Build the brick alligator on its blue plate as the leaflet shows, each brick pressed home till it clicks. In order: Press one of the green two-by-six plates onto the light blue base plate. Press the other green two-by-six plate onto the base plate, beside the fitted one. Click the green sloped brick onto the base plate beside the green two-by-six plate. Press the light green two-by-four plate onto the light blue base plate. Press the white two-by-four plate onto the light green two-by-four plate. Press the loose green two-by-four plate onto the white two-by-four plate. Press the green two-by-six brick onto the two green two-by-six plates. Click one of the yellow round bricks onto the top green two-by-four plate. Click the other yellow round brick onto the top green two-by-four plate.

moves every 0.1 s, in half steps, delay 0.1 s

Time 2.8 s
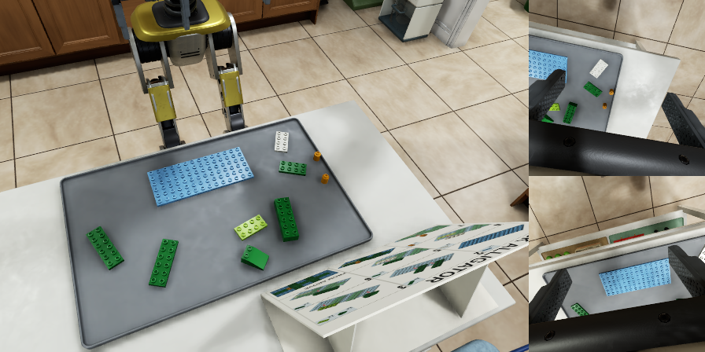C553 R456614425500600500593500536110e386569412 L525598436500600499593500536110e570555492

hold
B504500506
B516500520
B531501538
R506502495 B543502553
L506502497 B548503561
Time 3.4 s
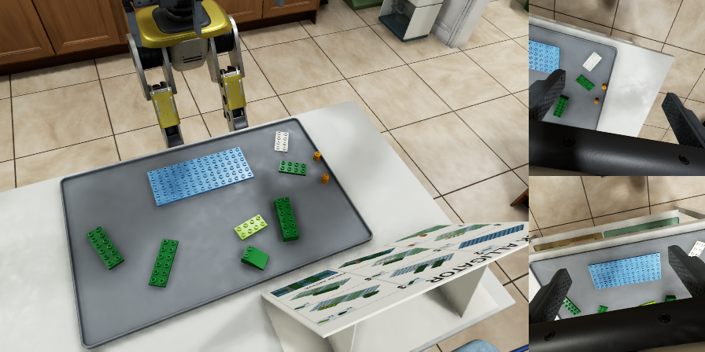C553 R466614417500600500590500543110e394569402 L534598434500600499590500543110e573555492

L502500502 B547503560
B541502551
B529501537
B514500518
L496498502
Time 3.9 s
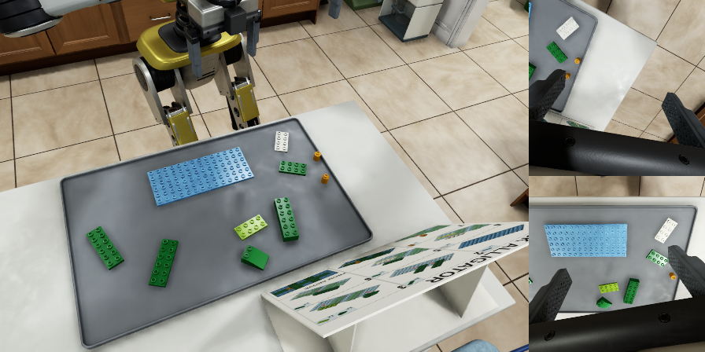C553 R493614401500600500581500559110e427569372 L556598430500600500581500559110e585555496

R494498503
hold
hold
hold
hold
R493504493500508500460 L509500511
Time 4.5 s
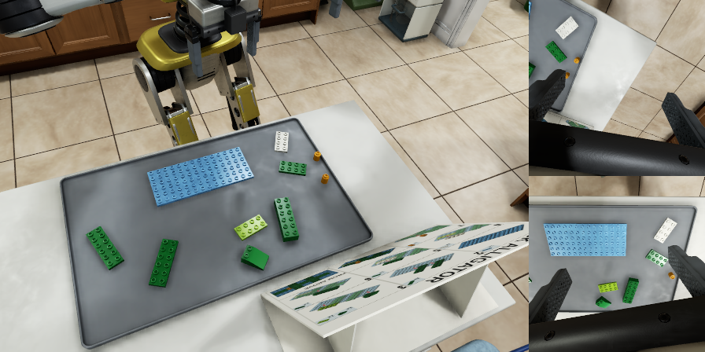C553 R492614402500600500581500558110e427569372 L556598430500600500581500559110e585555496

R486512485500520500460 L521500526
R475522470500538500460 L537500549
R466530457500556500460 L551500565
R454538446500570500463 L555500569
R450542441500578500500 L548498560e508524563
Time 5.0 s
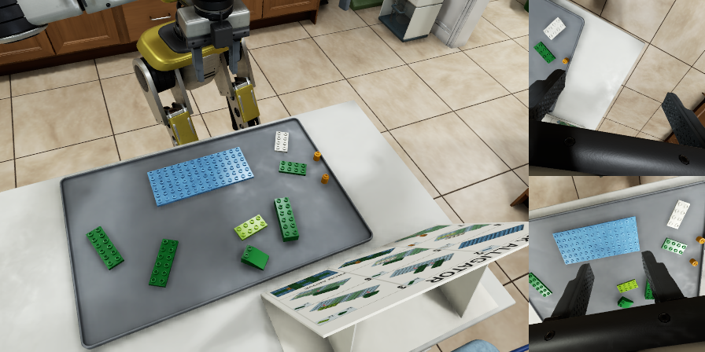C553 R487618396500600500594500535041e420573371 L563598440500600499581500559110e588559506

R448544439500582500500 L532498543502500500500
R447544437500582500500e434524519 L519500526
R447546437500580500500 L509502511
R447546437500580500500 L504500504
R447546437500582502500
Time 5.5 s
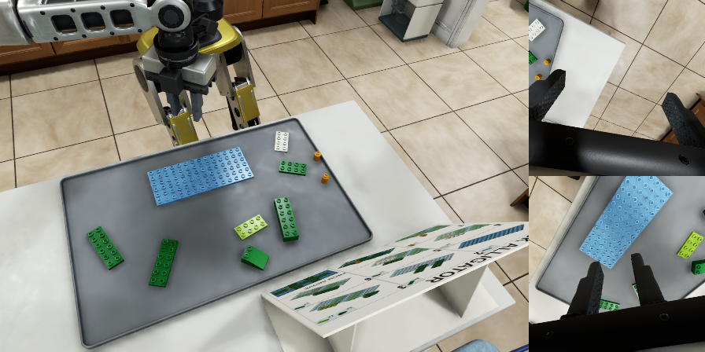C553 R473630379501600501592499462033e401581375 L571598450500600500581500559110e590564517

R447546437498582502500
R450546439498580500500
R448546439500580500500
R448546439500580500500
R448548439498582500500
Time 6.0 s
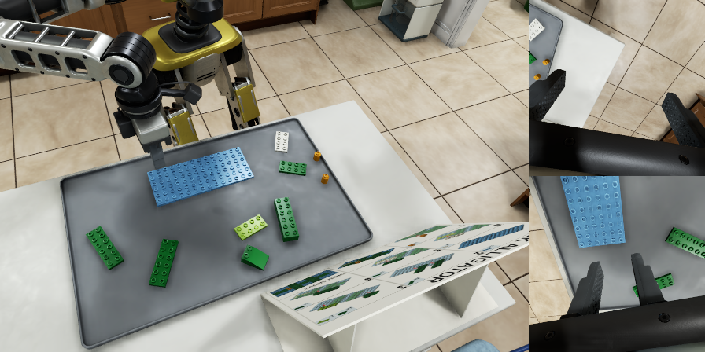C553 R459642363500600501541500409033e389589381 L571598450500600500581500559110e590564516

R447550437498582500500
R449550437500580500500
R450550439500580500500
R450550441498578500500e498504504
R454550446498570500500e502502500
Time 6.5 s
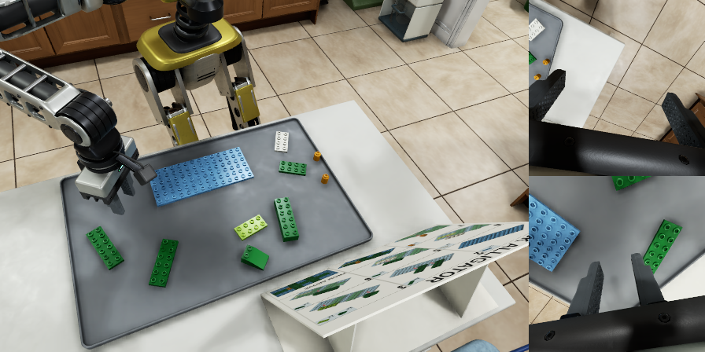C553 R445656346501600501467501406033e385593384 L571598450500600500581500559110e590564516

R461546454500560500500e506504497
R470544465500546500500e507506493
R479538474498532500500
R491530487498516500500
R498520496500506500500
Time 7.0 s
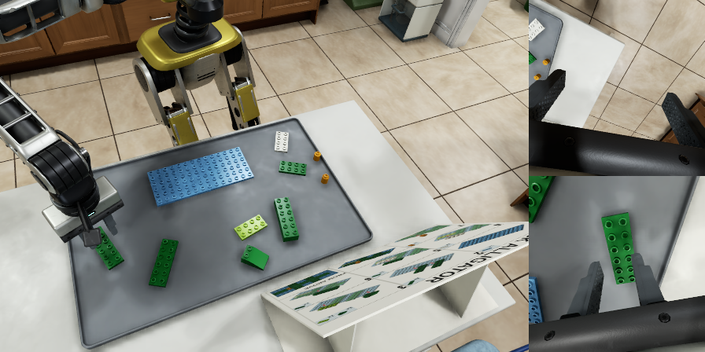C553 R436668335501600500425501434033e386594383 L571598450500600500581500559110e590564516

R500510500
hold
hold
R498508500
R498514500500498502500
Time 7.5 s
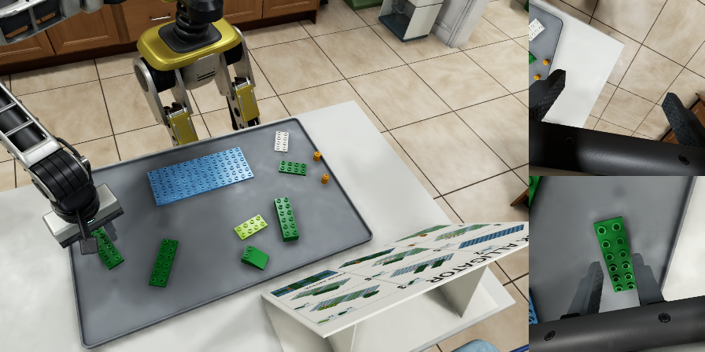C553 R435671334501600500423501436033e387594383 L571598450500600500581500559110e590564516

R498518502
R500514502500498500500
R500508500
hold
R500502500
